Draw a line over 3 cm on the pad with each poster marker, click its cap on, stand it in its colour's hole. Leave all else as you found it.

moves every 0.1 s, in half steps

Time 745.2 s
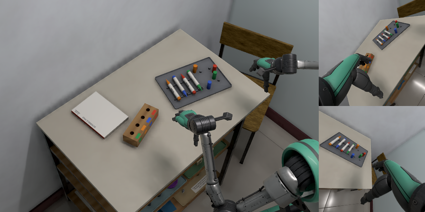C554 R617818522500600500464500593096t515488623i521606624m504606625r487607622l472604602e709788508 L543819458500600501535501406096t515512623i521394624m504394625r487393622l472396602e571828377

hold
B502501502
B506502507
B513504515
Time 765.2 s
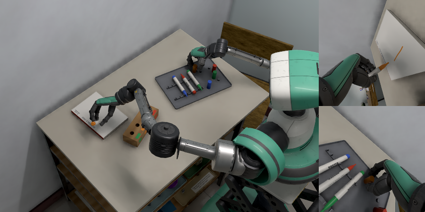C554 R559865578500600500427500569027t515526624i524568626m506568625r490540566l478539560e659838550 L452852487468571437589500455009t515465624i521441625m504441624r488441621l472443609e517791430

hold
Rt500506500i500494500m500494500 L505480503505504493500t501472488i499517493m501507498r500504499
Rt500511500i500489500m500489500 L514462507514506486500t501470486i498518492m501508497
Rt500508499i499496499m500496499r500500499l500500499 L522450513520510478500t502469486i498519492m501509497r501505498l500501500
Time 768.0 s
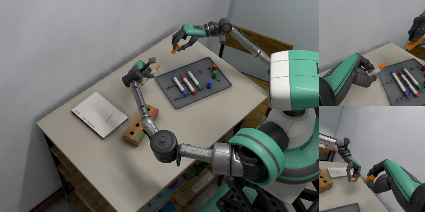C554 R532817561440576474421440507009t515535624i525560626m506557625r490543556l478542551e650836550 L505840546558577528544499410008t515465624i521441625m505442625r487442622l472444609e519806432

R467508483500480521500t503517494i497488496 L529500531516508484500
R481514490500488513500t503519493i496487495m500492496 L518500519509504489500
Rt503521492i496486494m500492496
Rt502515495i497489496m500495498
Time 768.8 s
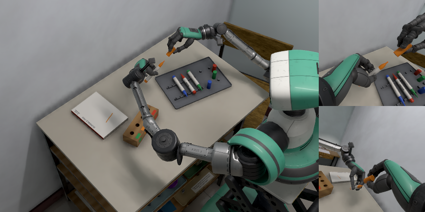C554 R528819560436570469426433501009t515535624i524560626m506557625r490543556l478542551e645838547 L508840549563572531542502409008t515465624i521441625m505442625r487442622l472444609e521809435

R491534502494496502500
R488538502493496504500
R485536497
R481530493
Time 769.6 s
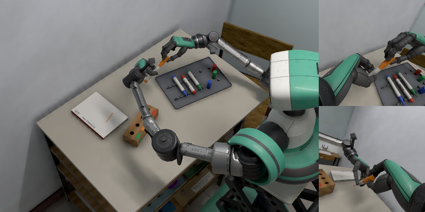C554 R522831557436568464427432502009t515535624i524560626m506557625r490543556l478542551e641841542 L508840549563572531542502409008t515464624i521441625m505442625r487442622l472444609e521809435

R484520490 L501496502t500470486m500509496
R489516493 L505492503e497490500
R493514495 L508488504
R494518492t501517494i497487495m500494497 L512482505
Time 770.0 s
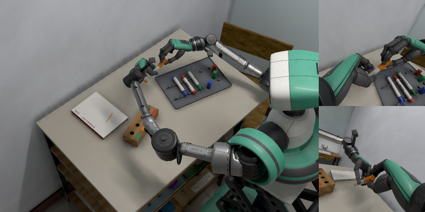C554 R520833556435567465427431502009t515535624i524560626m506557625r490543556l478542551e640842541 L508839549562572530542502409008t515464624i520441625m504442625r487443622l472444609e520808435

R492520491t502519493i497486495m500493497 L515478508
R491524489t502522491i497485494m500492496 L516476510
R491526489t503524490i498486495m500490495 L519476510t505468485i500519493
Rt503525489i497485494
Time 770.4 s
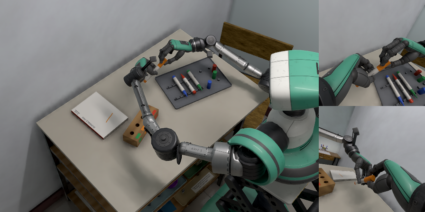C554 R519834556435567465428431502008t515536624i525560625m506556624r490543556l478542551e639843540 L509839549562572530543501410008t510464623i520440626m504441625r487442622l472444609e520807435

R493522488t503526489i496484494m499489495
Rt503527488
Ri496483494
R492520491 L515480508
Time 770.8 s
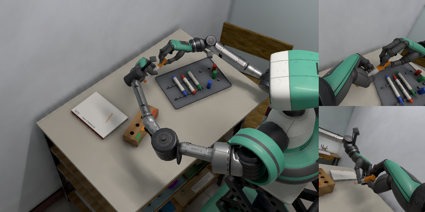C554 R519834556434567465428431502007t514536623i524561626m505556624r490543556l478542551e640843540 L509839549562572530543501410008t511464623i520440626m504441625r487442622l472444609e520807435

R494514492 L511486507
R495508494 L505492503
R499504496e502494506 L501498502
R500500497 L500502500
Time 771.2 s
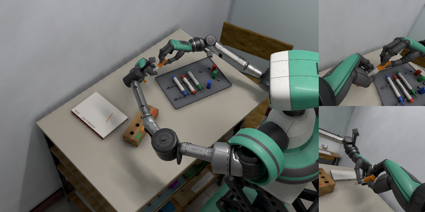C554 R520834556435568465427431502007t514536623i524561626m505556624r490543556l478542551e640842541 L508839549563572531542502409008t512464623i521440626m504441625r488442622l472444609e520808435

R503496500t504525489i497483494 L500502500
R504494502 L499502498
Rt503521492i498486495m501491496
Rt502515495i498489496m501494497
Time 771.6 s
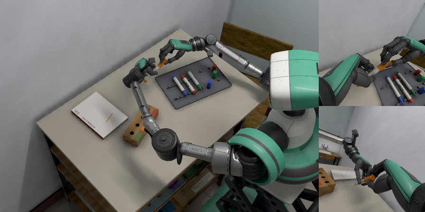C554 R520833556436568464427432502008t515536623i525561626m505556624r490543556l478542551e640842541 L508839549563571531542502409008t513464623i521440626m504442625r488442622l472444609e521808435

Rt502517494i498488496m501493497
Rt502519493i497488496m500492496 L499502498
Rt503522492i497487496m500491496
Rt503521493 Lt502484494i499510497m500504498r500502499
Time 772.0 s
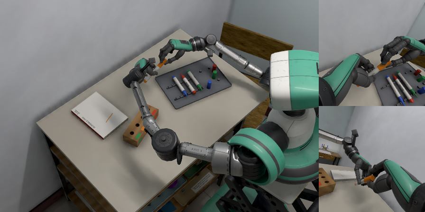C554 R520833556436568465427432502008t515535624i525560626m506557625r490543556l478542551e640842541 L508839549563571531542502409007t513464623i521441626m504442625r488442622l472444609e521808435

R499500498t503520493 Lt499500500i500499500m500500501r500500501
Rt502518493i497488496 Lt500501500m500499500r500499500l500499500
R499500498t502516494i497489496m500492496 Lt500501500i500498500m500498500r500498500l500498500
Rt501510497i498492498m500496498 Lt500501499i500498499m500498499r500498499l500497500
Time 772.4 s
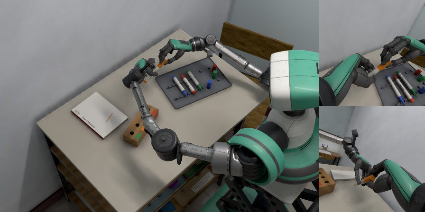C554 R519834556436568465427432502008t515535624i525560626m506556625r490543556l478542551e640842541 L508840549563572531542502409012t513466624i521438626m504440626r488440622l472443609e521809435

Rt501509497 Lt500502500i500497500m500497500r500497500l500496500
Ri498493498 L496492495t501507500i500494500m500494500r500492500l500493500
L484480487t502506501i500496500m500494500r500493500l500492500
L482476466503506503500l500492500
